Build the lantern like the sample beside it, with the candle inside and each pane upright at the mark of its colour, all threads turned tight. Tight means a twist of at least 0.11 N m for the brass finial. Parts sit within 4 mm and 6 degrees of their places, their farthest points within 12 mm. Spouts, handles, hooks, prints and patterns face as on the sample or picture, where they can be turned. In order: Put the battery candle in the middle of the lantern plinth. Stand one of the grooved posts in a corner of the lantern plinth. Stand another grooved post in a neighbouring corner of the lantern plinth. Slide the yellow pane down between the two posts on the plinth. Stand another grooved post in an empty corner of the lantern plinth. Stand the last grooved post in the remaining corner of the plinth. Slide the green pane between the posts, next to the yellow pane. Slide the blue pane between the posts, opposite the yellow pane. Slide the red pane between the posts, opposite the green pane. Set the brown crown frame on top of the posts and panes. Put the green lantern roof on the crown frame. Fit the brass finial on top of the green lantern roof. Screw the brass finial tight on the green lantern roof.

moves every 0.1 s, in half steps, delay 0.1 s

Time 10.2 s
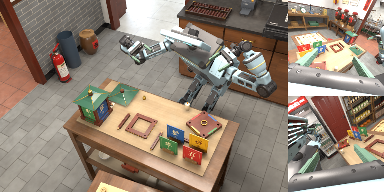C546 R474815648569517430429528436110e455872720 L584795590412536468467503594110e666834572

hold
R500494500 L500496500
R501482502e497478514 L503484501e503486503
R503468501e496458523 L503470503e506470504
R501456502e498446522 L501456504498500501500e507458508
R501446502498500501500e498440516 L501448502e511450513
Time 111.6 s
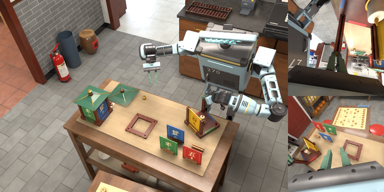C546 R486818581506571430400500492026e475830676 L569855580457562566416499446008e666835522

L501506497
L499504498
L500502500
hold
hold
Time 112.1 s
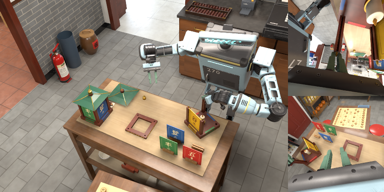C546 R486818581506571430400500492026e475830676 L569855579458564564416500446008e665834522

hold
L500490500
L500480500
L500478500
L500482500
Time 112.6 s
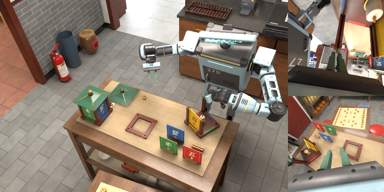C546 R486818581506571430400500492026e475830676 L569852579458564564416499446008e665832521

L500488500
hold
hold
hold
L500500500500500500532
hold
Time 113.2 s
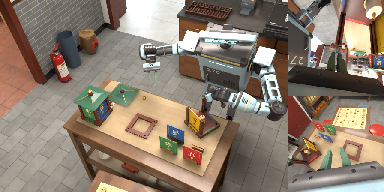C546 R486818581506571430400500492026e475830676 L569850579458564564416499446008e664831521

hold
hold
hold
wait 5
L507488486
L518472469
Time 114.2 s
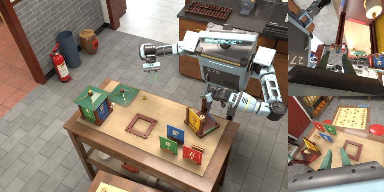C546 R486818581506571430400500492026e475830676 L569850579458564564416499446040e664831521

L530458451
L539450441496498501500
L544454433484496504500
L549462427474496504500
L550470426468494506500
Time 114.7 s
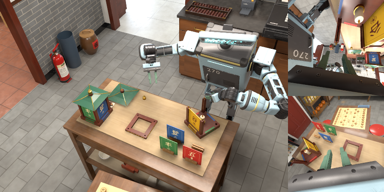C546 R486818581506571430400500491026e475830676 L578839566456567560417495444040e675825521

L549476427466494507500
L552478424464494508500
L555478420466492507500
L558476417466492507500
L559474414465494505500
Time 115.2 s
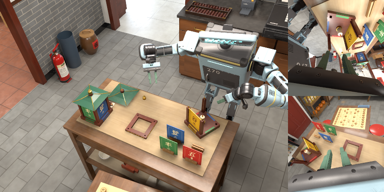C546 R486818581506571430400500491026e475830676 L592832546448578535422472444040e692817524

L559474414466494507500
L559474414466492507500
L559476414466492507500
L558474417466494507500
L553476423466494507500
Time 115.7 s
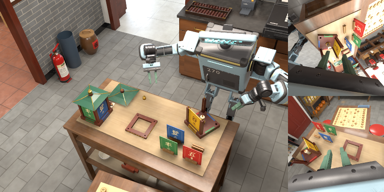C546 R486818581506571430400500491026e475830676 L608824523441581506428451452040e709814532

L549478429464492506500
L543480436466492507500
L538480444470494505500
L528484457476496505500
L521490470483496505500
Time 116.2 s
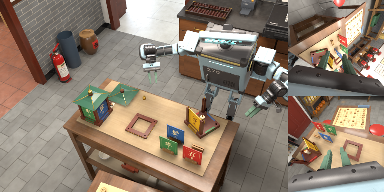C546 R486818581506571430400500492026e475830676 L621818504437574478434433466040e720813540

L511496485490498502500
hold
hold
hold
B500499500
B500496500
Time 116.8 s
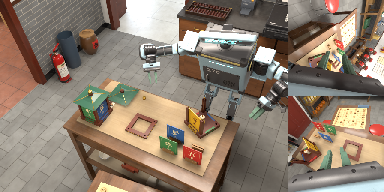C546 R486818581506571430400500492026e475830676 L623817500436571471436429471040e723813542

B500493500
B500491500
B500488500
B500486500
B500483501
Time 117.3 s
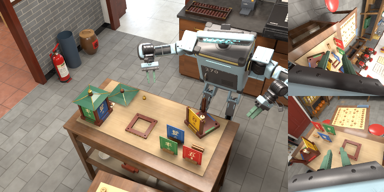C546 R483818583506571430400500492026e472830678 L620817502436571471436429471040e719813544

B500480501
B500478500
B500476500
B500474500
B500472501
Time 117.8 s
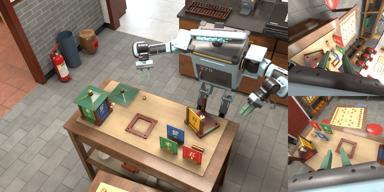C546 R474818588506571430400500491026e462830683 L611817508436571471436429470040e710813550

B500470501
B500468501
B500467500
B500466500
B500464500
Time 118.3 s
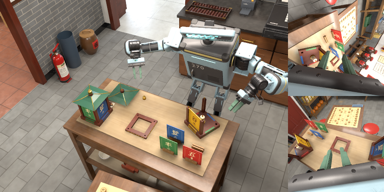C546 R459818596506571430400500491026e448830691 L597817516436571471436429470040e696813558

B500463501
B500462501
B500461501
B500460500
B500460500
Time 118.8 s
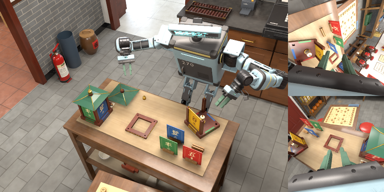C546 R442818606506571430400500491026e430830701 L580817526436571470436429470040e679813569

B500460501
B501460501
B501460501
B500460501
B500461501
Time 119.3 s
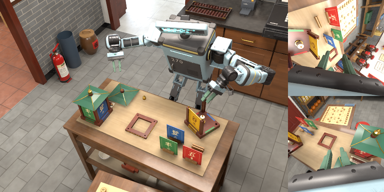C546 R423818616507571430400500491026e411830711 L561817537436571470436429470040e660813580

B500462500
B500462500
B500463500
B500464501
B500466501
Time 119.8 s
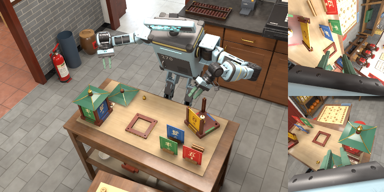C546 R405818626507571430400500491026e393830721 L543817547436571470436429470040e642813590

B500468501
B500469500
R502500499 B500471500
B500473500
B500475501
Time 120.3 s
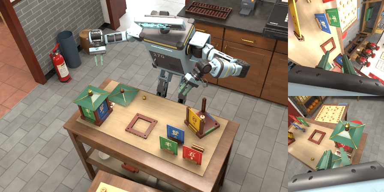C546 R390818635507571430400500490026e378830730 L528817556436571470436429470040e627813599

B500477501
B500480500
B500482500
B500484500
B500487500
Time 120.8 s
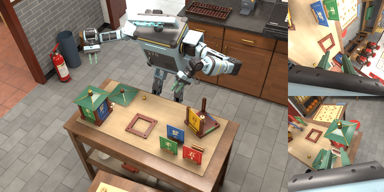C546 R380818640507571430400500490026e367830736 L518817562436571470436429470040e617813605

B500490500
B500492500
B500495500
B500497500
hold
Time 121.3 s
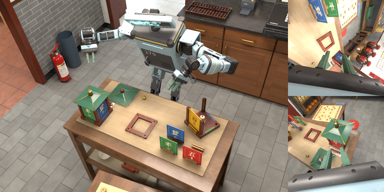C546 R375818643507571430400500490026e363830738 L514817564436571470436429470040e612813607

hold
R497512499497494499514
R494524496497486497500
R490540495497476497500
R486550493494470496500
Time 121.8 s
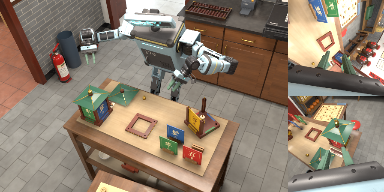C546 R375820643511570430401501485040e363831740 L514817564436571470436429470040e612813608

R484562491494468496500
R481570490492466497500
R479580489491466495500
R477584490493466494500
R476590488494466496500
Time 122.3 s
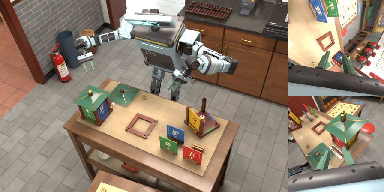C546 R370837640535565432410503457040e366841743 L513817564436571470436429470040e612813608

R476590488492466497500
R477588490492466497500
R479586489492466497500
R482582488494466496500
R487578490494466496500
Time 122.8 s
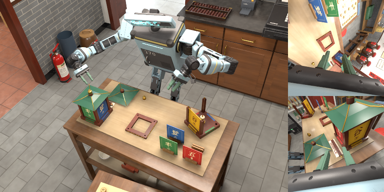C546 R363861638558558442428502430040e369852733 L513817564436571470436429470040e612813608

R494574490493468498500
R499570487495472498500
R509556486497480499500
R516540487498490501500
R512522493
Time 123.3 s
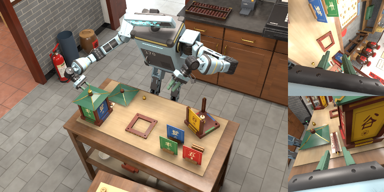C546 R363880634573553457450500414040e372855716 L513817564436571470436429470040e612813608

R504506499500500500500
R500500500
hold
hold
hold
R511514496
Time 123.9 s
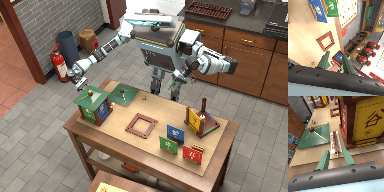C546 R364883633574553458451500413040e373856715 L513817564436571470436429470040e612813608

R523528489
R533540485
R534542482
R534540482500502500500
R528532485
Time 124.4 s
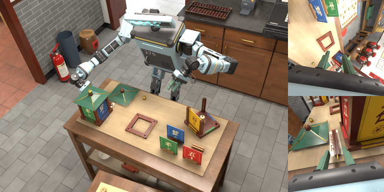C546 R371892630574553458451500413040e376860715 L513817564436571470436429470040e612813608

R522526489
R516518492
R509510496
R504504499
hold
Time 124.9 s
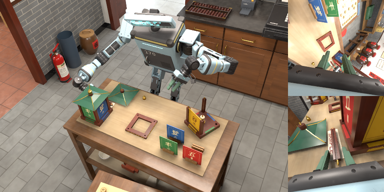C546 R376897628573553458450500413040e378864715 L513817564436571470436429470040e612813608

hold
hold
R500500500500500500460
hold
hold
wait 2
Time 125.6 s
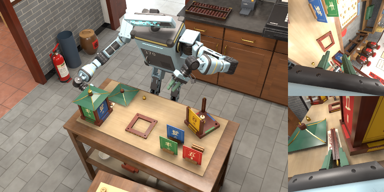C546 R376897628573553458450500413020e378864715 L513817564436571470436429470040e612813608

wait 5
R500490500e501502497
R500472500e498498501
R501450504
R507430512
R518418523
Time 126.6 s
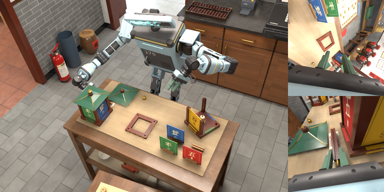C546 R376891628573553458450500413020e378863716 L513817564436571470436429470040e612813608

R527414537
R534414547
R538416552
R539416556
R539416556
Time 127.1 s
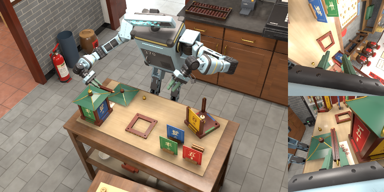C546 R383869638573553457450500414020e373859729 L513817564436571470436429470040e612813608

R539420556e491478547
R538426552
R533436545
R524450534
R514470520
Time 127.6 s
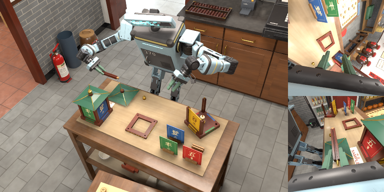C546 R394848652573553457450500414020e371852742 L513817564436571470436429470040e612813608

R507486508
hold
hold
hold
B500501502
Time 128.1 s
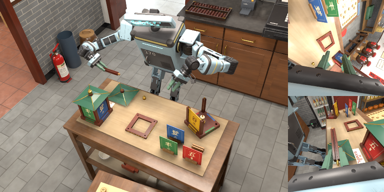C546 R396844654573553458450500413020e370850744 L513817564436571470436429470040e612813608

B502504507
R500500500 B504509514
B506515521
B508520528
B509524534
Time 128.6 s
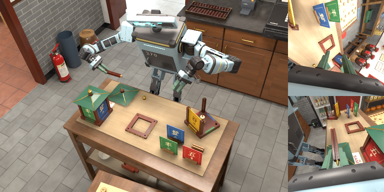C546 R401844645576553461454500411020e371850736 L523817561438571467437429467040e618813609

B510527540
B511531545
B512534549
B513536552
B513537553
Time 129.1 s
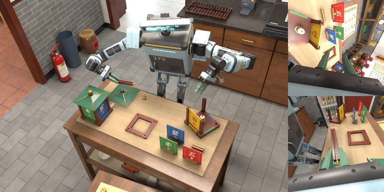C546 R425844616581553474470500405020e380850703 L559817553444571457444429457040e644813616

B513537555
B513538556
B513537554
B513536551
B513533549
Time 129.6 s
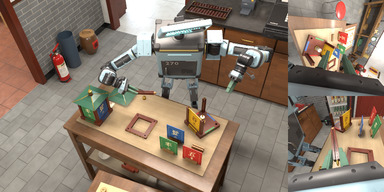C546 R461844586584553491490500401020e399850662 L605817552454571447454429446040e675813631

B512531546
B510528541
B509524535
B507520529
B506515522
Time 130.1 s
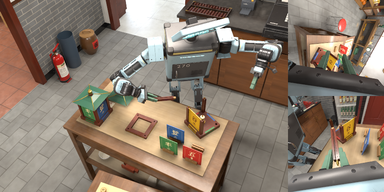C546 R492844569585553505505500400020e420850632 L640817558463571440463429440040e697813647

B504510515
B502505507
hold
hold
hold
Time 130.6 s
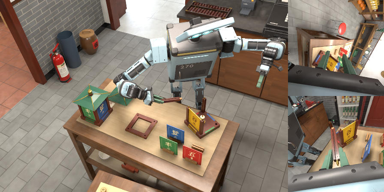C546 R500844566584553508509500400020e427850625 L648817560465571439465429438040e703813652

hold
hold
hold
hold
R512494491494494502500
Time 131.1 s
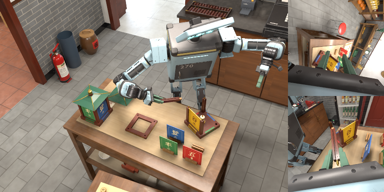C546 R499844566584553508509500400020e427850625 L647817560465571439465429438040e703813652

R524486480487488505500
R540482469482484509500
R549480466478480511500
R553478466475476512500
R552480469472476511500
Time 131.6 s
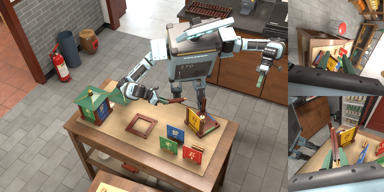C546 R509840559579560511524487404020e434850612 L647817560465571439465429438040e703813652

R552482473472476511500
R552484475475476512500
R554484474475474512500
R555486476473474513500e538462450
R557486475473476513500e538458455
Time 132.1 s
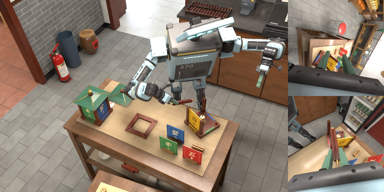C546 R523836552568572513548469418020e448845594 L647817560465571439465429438040e703813652

R558486477474476510500e546466458
R561488480474476510500e543460462
R562492482473476513500e542458464
R560492483473476513500e550466468
R561492485474474510500e555474470
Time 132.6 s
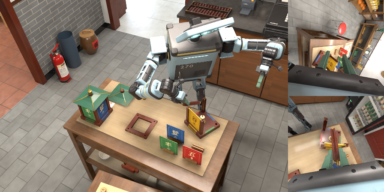C546 R539833546556582508569458441020e459834583 L647817560465571439465430438040e703813652

R562494488474474510500
R561498491473476513500
R560498494473476513500
R559502496474476510500
R558504499474474510500
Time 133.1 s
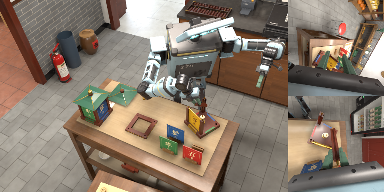C546 R556832543545589499585456470020e474827575 L647817560465571439465429438040e703813652

R554506500473474513500
R551508504473476513500
R550512506472476511500
R546514508474476510500
R545516510475474512500
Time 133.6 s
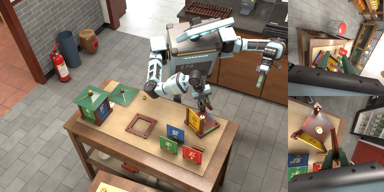C546 R570834544537592486593463502020e486823573 L647817560465571439465429438040e703813652

R541516512475474512500
R537518513473476513500
R532520515475476512500
R531524518475474512500
R530528521474474510500
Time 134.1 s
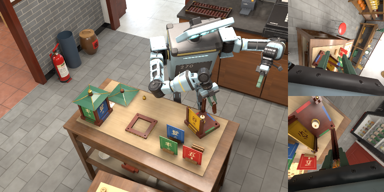C546 R580840547531591471593479531020e493821572 L647817560465571439465429438040e703813652

R527534524474476510500
R524542529475476512500
R521550531477478511500
R513550523486484508500
R505544513493492503500
